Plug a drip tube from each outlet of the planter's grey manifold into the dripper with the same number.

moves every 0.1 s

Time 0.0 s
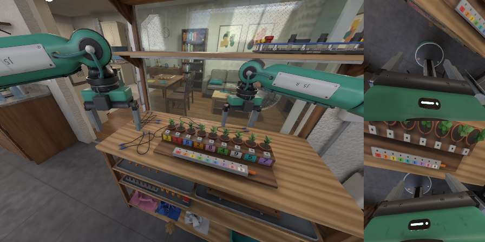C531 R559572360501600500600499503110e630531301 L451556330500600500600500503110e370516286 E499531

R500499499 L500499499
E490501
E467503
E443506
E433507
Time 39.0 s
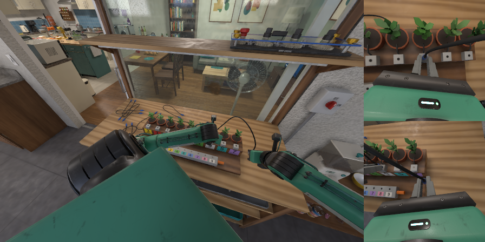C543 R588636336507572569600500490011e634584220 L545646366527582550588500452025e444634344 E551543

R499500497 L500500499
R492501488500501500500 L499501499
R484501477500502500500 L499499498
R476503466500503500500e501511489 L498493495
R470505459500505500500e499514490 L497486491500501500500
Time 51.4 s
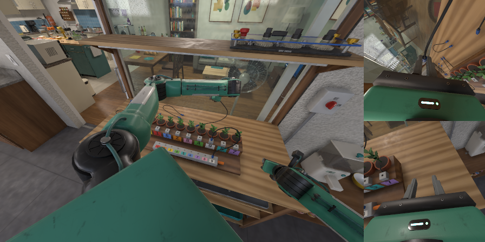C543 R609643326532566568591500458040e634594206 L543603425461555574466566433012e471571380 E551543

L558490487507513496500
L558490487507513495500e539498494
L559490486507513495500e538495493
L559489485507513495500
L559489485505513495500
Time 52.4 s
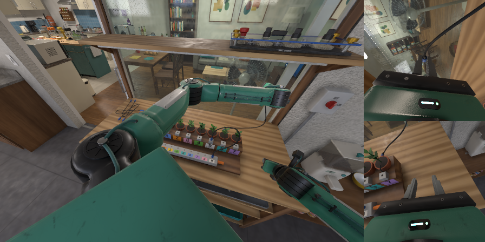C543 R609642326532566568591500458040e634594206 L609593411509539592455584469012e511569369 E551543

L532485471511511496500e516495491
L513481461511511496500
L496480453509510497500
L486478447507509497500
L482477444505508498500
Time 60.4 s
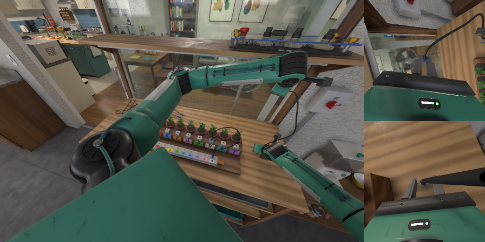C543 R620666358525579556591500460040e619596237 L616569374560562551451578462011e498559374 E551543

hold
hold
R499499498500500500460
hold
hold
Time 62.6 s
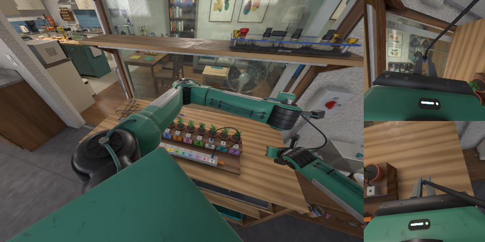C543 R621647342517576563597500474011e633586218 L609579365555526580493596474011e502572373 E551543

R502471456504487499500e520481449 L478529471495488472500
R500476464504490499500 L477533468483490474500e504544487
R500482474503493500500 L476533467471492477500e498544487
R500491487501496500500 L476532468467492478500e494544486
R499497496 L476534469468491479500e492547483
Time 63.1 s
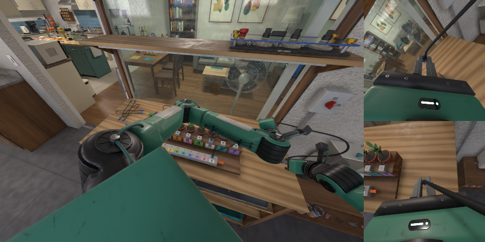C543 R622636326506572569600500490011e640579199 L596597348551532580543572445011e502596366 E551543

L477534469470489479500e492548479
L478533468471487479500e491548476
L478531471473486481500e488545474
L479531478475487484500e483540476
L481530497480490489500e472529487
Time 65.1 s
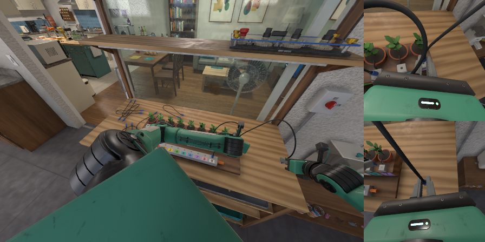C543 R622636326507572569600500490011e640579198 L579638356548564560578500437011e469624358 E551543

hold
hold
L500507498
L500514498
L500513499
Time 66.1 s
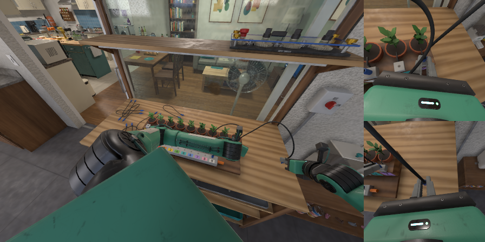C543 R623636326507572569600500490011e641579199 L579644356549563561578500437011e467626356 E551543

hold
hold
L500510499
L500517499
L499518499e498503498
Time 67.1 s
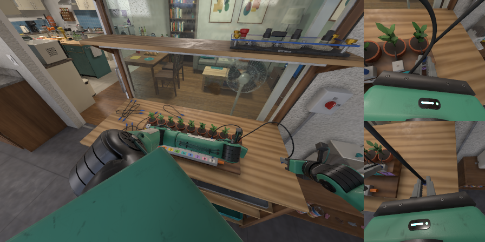C543 R623636326507572569600500490011e641579199 L580646356549561562578500437011e467626356 E551543

L499500499
L499496499
hold
L498495498
hold
hold
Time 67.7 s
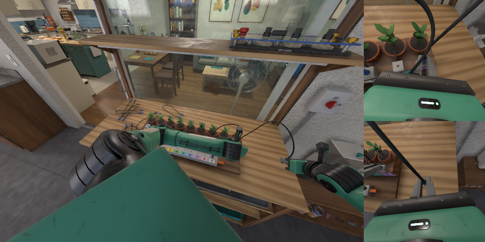C543 R622636326506572569600500490011e640578198 L579645356548564560578500437011e467626355 E551543

R489500490500499500500 L499497498501500499514
R476501481 L499498498
R465503473500498500500 L498499498
R457505468500497500500 L498500498
R451506470500497500500e498513488 L496495495
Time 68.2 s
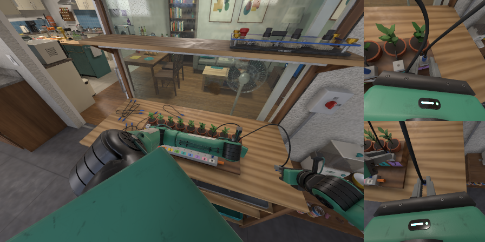C543 R608637315505572569600500493011e640583191 L579645356549563560578500437025e467626356 E551543

R448505477500497500500e496514499 L492488492499501501500
R445505490500497500500e493518515 L486479493498505502500
R442505503500497500500e491519530 L483472495497510503500
R440505513499497500500 L481467500495514504500
R440504517500496500500 L481463504494517506500
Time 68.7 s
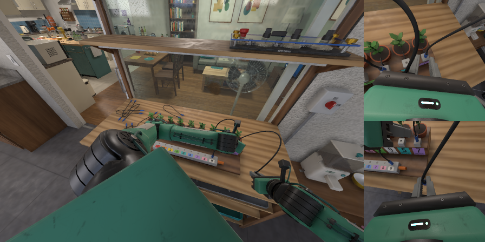C543 R578640312501572569600500499011e636593202 L572633353553568550569500427025e460619362 E551543

R441504518500496500500 L481462505494518508500
R441504517500497500500e476519549 L482461505494519508500
R441504517500497500500e473517549 L482461505495519508500
R442505518500497500500e469516547 L482461505496517508503
R445507522500497500500e466515544 L482465508497510506500
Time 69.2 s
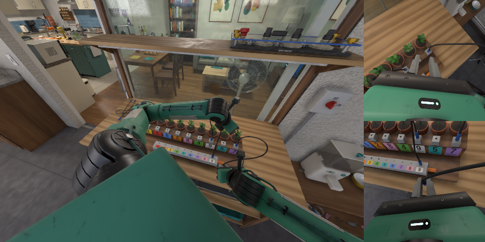C543 R546643322497572569600500505011e622604228 L562612356554580524540500408027e450599372 E551543

R450509526501497500500e464513541 L481471512498503504503
R460512534e465510537 L480479516499495502500
R471512541e467505534 L480484519500491500500
R483511541500499501500 L483489517500493500500
R492508537 L487492512500496500500
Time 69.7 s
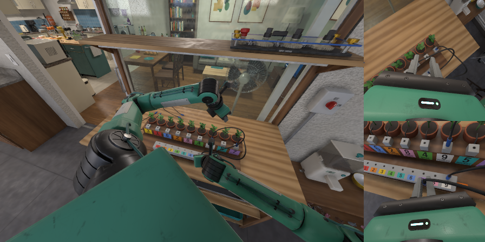C543 R526649342494572569600500508011e604608248 L552602365550583525545500411030e441589373 E551543

R498505527 L494494506
R501502515
R502500505
hold
R500498499
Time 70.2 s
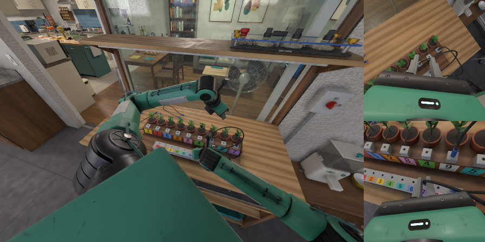C543 R525651351494572569600501508011e599608251 L550600367550583526547500412030e439588373 E551543

hold
hold
hold
hold
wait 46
R499504499
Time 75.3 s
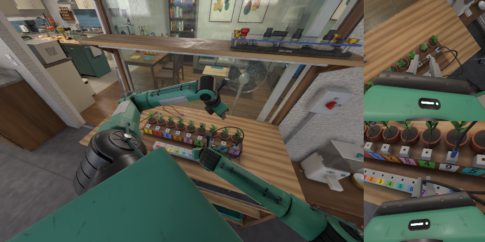C543 R525651351494572569600501508011e599608251 L550600367550583526547500412030e439588373 E551543

R498509499
R498509498
R499508498
R500507499e499500501
R500506499
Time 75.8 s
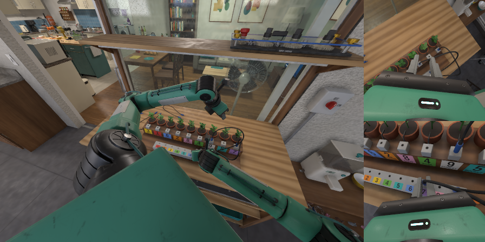C543 R525656351494572569600501508011e598610251 L550600367550583526547500412030e439588373 E551543

R500505499
hold
hold
R500510499
R500517498
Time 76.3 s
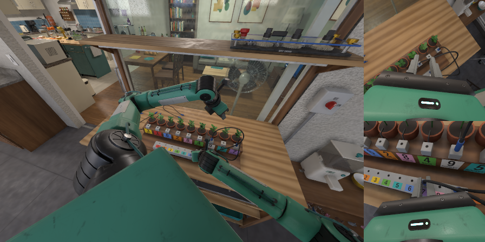C543 R525657351494571570600501508011e598611251 L550600367550583526547500412030e439588373 E551543

R500520498
R500521499
R501522499497500500500
R501521499
R501515499
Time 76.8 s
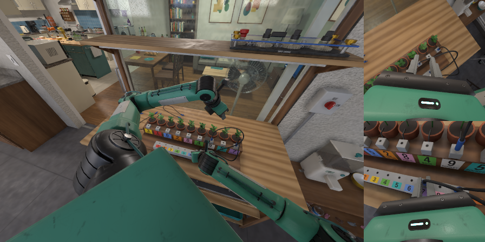C543 R525658352494570572600500509011e597612251 L550601368550583526547500412030e439588374 E551543

R501508499
R501502499
R500498498
R500497498e501494503
hold
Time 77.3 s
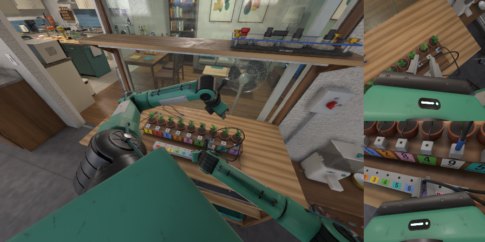C543 R525657351494572569600500508011e598611250 L550600367550583526547500412030e439588373 E551543

hold
hold
R500498498500500500514
R500499498
hold
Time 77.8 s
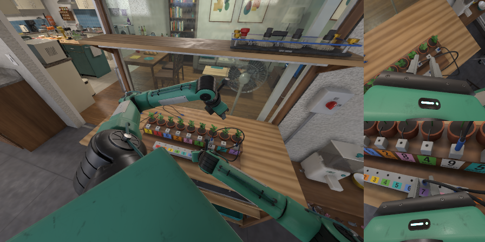C543 R525657351494572569600501509025e598611251 L550600367550583526547500412030e439588373 E551543

R500499497
R501490489
R503480479
R507473466 L500499498
R511470456e528490481
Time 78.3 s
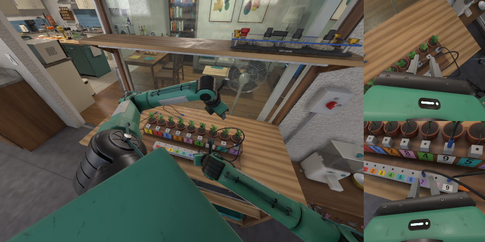C543 R527648339494572569600501509025e604609247 L550601367550583526547500412030e439588373 E551543

R519474451e533489474
R525480450500501501500e535492465
R533486451499503503500e534494458
R539490454497505503500e534493453
R543494457497506504500e531492449
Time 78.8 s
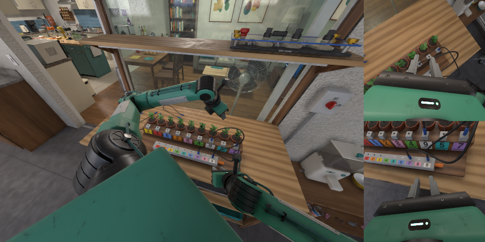C543 R544640314494573568600505503025e622605227 L550601367550583526547500412030e438588373 E551543

R545495459497507504500e530490445
R547495458496508504500e527487442
R546495458496508504503e523484441
R545495459497507505500e519481437
R546494460497507505500e515478435
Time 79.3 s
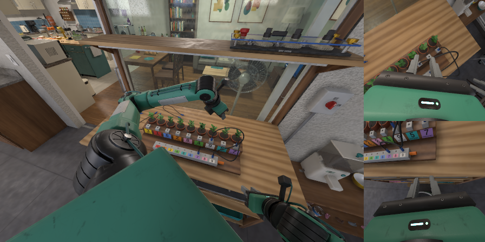C543 R569637292497577564598514489028e636597194 L550601367550583526547500412030e438588373 E551543

R546494459496506505500e510475433
R545495459496506506500e505472432
R546495460496506507500e500469432
R545495460496505507500e494469435
R545495460496504508500e488470439
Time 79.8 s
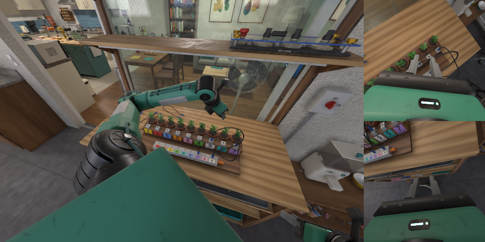C543 R595634270493581558594525477028e637581157 L550601367550583526547500412030e438588373 E551543

R545494460496504507500e484472444
R546494460497509501500e481478451
R546495460498514494503e479483456
R545496461500520485500
R543496463502524478500
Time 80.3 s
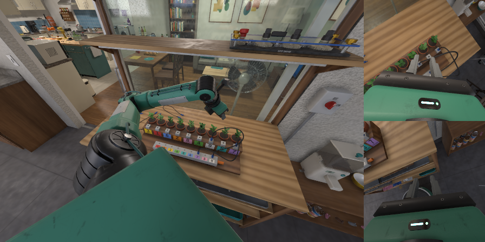C543 R621632248517582555587514452031e626570129 L550601367550583526547500412030e438588374 E551543

R535496470503521479500
R526496478503515485500
R514498488501508492500
R504499496500503497500
hold
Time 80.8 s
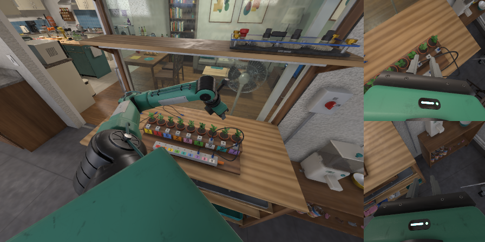C543 R631631240542575552578500437031e621569122 L550601368550583526547500412030e438588374 E551543

hold
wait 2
R498500500
R498500501
hold
hold
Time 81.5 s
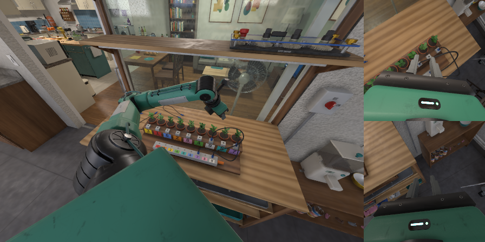C543 R631631241542575552578500437031e621569122 L550601368550583526547500412030e438588374 E551543

hold
B499502500
B497507501
B494513502
B490521504
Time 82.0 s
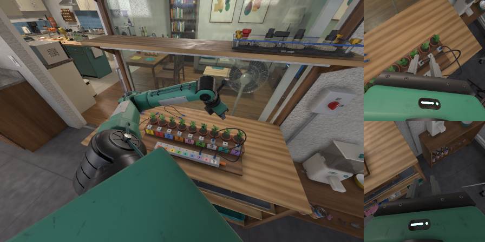C543 R630631241542575552578500437031e621569122 L550601368550583526547500412030e438588374 E551543

B487528505
B484534506
B481540507
B478546508
B477550508
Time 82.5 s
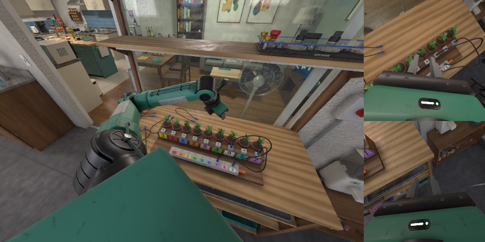C543 R630631241542575552578500437031e623569121 L550601368550583526547500412030e440588373 E551543

B475553509
B473557510
B471560511
B471562511
B470563511
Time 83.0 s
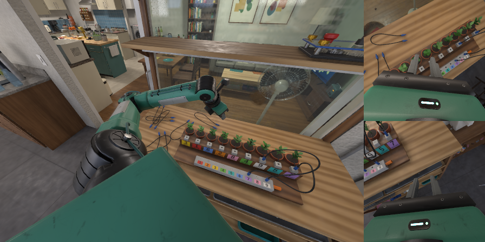C543 R630631241542574552578500437031e624569120 L550601367550583526547500412030e442588372 E551543

B470563511
B471561511
B471560511
B472558510
B474556509
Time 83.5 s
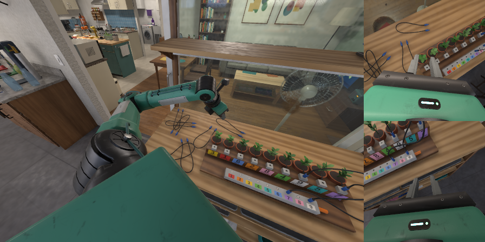C543 R631631241542575552578500437031e624569120 L550601368550583526547500412030e442588372 E551543

B476551509
B478547509
B481541507
B483535506
B486529505
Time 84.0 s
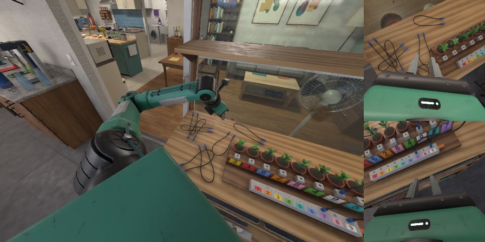C543 R631631241542575552578500437031e623569121 L550601367550583526547499412030e441588372 E551543

B490523504
B493516503
B496508501
hold
hold
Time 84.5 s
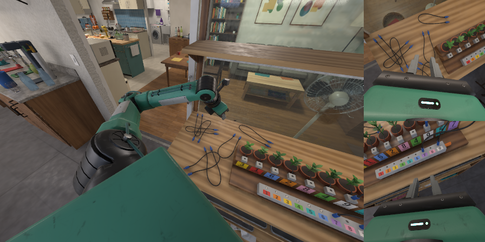C543 R631631241542575552578500437031e622569122 L550601367550583526547500412030e439588373 E551543

hold
hold
hold
hold
hold
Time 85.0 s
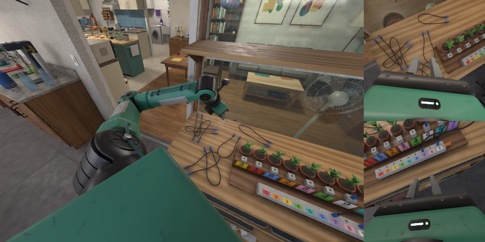C543 R631631241542575552578500437031e621569122 L550601367550583526547500412030e438588373 E551543

hold
hold
R499503499e501505501 L499503499e501505500
R499511499e501512501 L499511499e501512500
R499518500e501519501 L499519500e501519500
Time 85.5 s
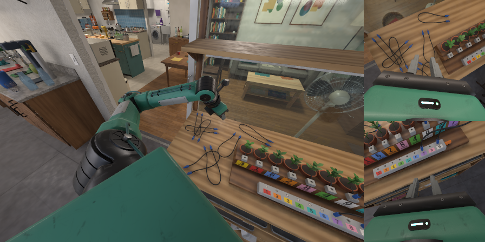C543 R631632241542575552578500437031e621568122 L550601367550583526547500412030e438587374 E551543

R499523500e501523502 L499523500e500522499
R499523499e501521502 L499522499e500521499
R499520499e501519501 L499519499e500519500
R499517499e501519501 L499518499e501519500
R499516499e501519501 L499517499e502519500
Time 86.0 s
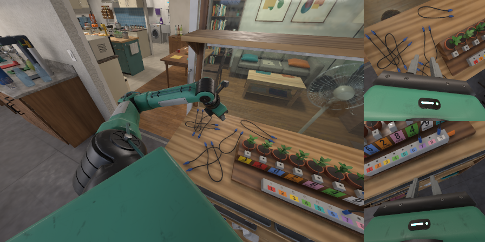C543 R630633241542575552578500437031e621569123 L550603367550583526547500412030e437588373 E551543

R500515500e501518501 L499515500e502519501
R500511500e501516500 L499510500e503517501
hold
hold
hold
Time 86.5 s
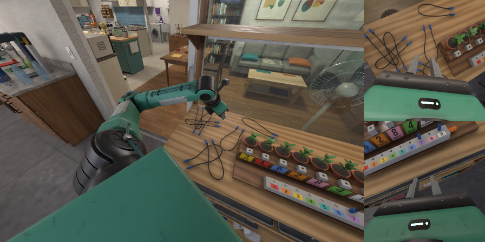C543 R631631241542574552578500437031e621570122 L550601368550583526547500412030e438588374 E551543

hold
hold
E495501
E475504
E443507
E410511
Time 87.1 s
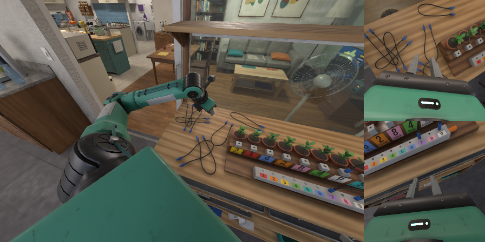C544 R628631260534575557586500449031e635569141 L530601373546583533559500419030e418588363 E543544

R499499499 E387514
E379515
E388514
E413511
E448507
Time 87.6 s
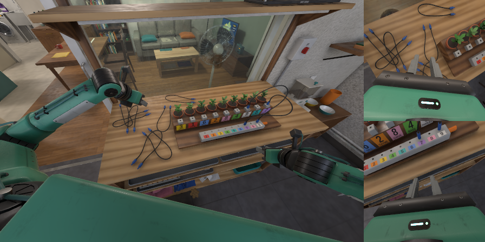C548 R591630325497575567600500504031e663568230 L447599367520583553594500465030e359587297 E509548

hold
hold
hold
hold
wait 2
L501505487493501504500
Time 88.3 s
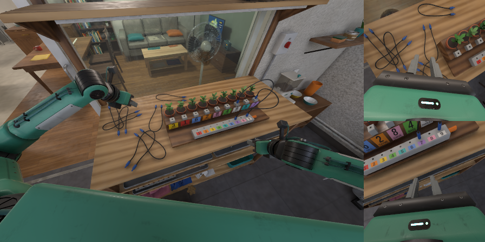C549 R586629330494575566600500509031e662568238 L440599364517583554595500469030e356587290 E506549

L502511474484501507500
L504516464477501510500
L505520456472502513500e518500527
L505521452469503514500e515489527
L505520452468503513500e513483525
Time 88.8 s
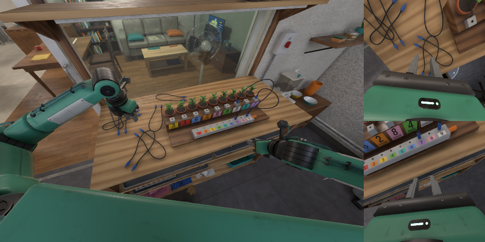C549 R586629330494575566600500509031e662568238 L442608344500599512594504465030e362585301 E506549

L505520452468502513500e514483524
L504520452468502512500e514486521
L505521453468502511500e515488520
L505523456470502510500e516490519
L504531466476501508500e514493516
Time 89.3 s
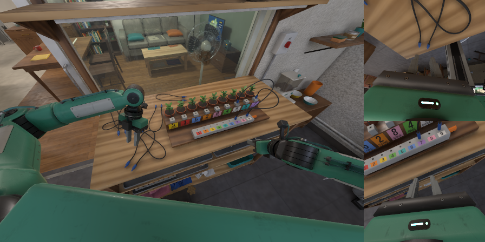C549 R586629330494575566600500509031e662568238 L446621319478587455591502459030e370577312 E506549

L502539476484500505500e512495512
L501539487492500502500e510494510
L500533496e507493508
L499519499500500500500e504495505
L499506499
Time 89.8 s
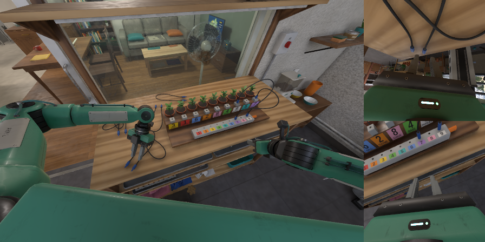C549 R586629330494575566600500509031e662568238 L446639313474577442591500459030e374574317 E506549

hold
hold
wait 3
L499499500
hold
hold
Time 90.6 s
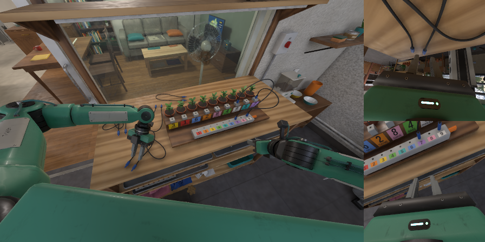C549 R586629330494575566600500509031e662568238 L446639313474578443591500459030e374574317 E506549

L499500499
hold
L497504493498500501497
L493511483494499502500
L491515481493499503500
L494515487495500502500
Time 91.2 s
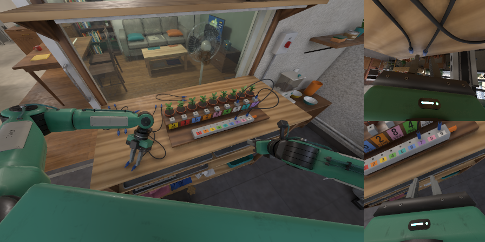C549 R586629330494575566600500509031e662568238 L443644307472572437591500459027e374577316 E506549

L497512493498500501500
L499509497
L499505498500500500500
hold
L500500499
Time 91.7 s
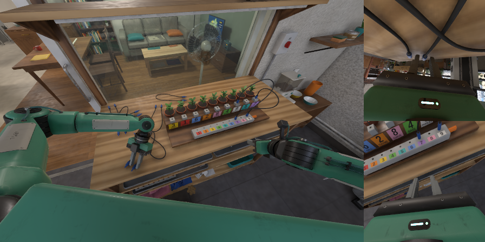C549 R586629330494575566600500509031e662568238 L443648306471571436591500459027e374580315 E506549

L500500500500500500473
hold
hold
hold
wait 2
R487500497496494503500 L499487500501501499500
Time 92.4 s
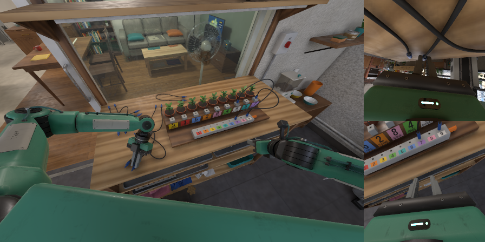C549 R586629329493575566599501510031e662568238 L443647306471571436591500459011e374580316 E506549

R473501494490487506500 L499473502502503497500
R460501492485479510500 L498462507504508492500
R449501490483474514500 L496455513507513488500
R444500489485474514500 L495452518510518485500e488471493
R442501488489477512503 L495452521511522483500e487470491
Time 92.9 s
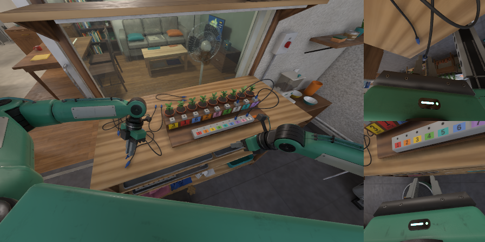C549 R560630325454583533584528546031e660570250 L442624313474584453578489438011e368569312 E506549

R442502488497484506500 L494453522512525484500e487464490
R443502489505490501500e483518544 L494453522513526486500e488466489
R443502489509493499500e478521546 L495452522513526487500e489475487
R443502489510493499500 L495452523513527489500e489482487
R443503489508492500500 L494453523514527491500e489484486
